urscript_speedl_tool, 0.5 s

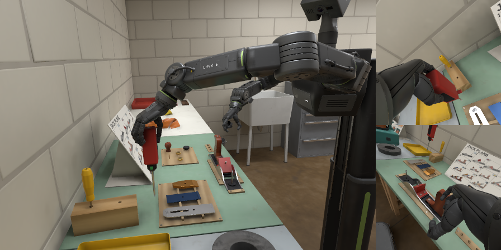R 209 361 1161, 16 94 -30, -89 0 -46, 36, tips 12 6 94, 13 73 95, 5 37 62, -8 34 56, -18 33 50. L -123 233 694, -3 100 5, 96 1 28, 34, tips 0 -15 103, 17 -61 105, 4 -64 105, -12 -64 102, -24 -58 92. Base. Camera 1357, -1 27 96, 100 3 0

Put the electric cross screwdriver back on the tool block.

speedl(in_tool([0.000, 0.000, -0.004, 0.00, 0.00, 0.00]), a=5) # right
rq_move(142) # right
set_thumb([0.000, 0.000, 0.000]) # right
set_index([0.000, 0.000, 0.000]) # right
set_middle([0.000, 0.000, 0.000]) # right
set_ring([0.000, 0.000, 0.000]) # right
set_little([0.000, 0.000, 0.000]) # right
speedl(in_tool([0.002, 0.000, -0.004, 0.00, 0.00, 0.00]), a=5) # left
rq_move(194) # left
set_thumb([0.002, 0.000, -0.001]) # left
set_index([0.002, 0.001, 0.000]) # left
set_middle([0.000, 0.000, 0.000]) # left
set_ring([0.000, 0.000, 0.000]) # left
set_little([0.000, 0.000, 0.000]) # left
set_base([0.000, 0.000, 0.000])
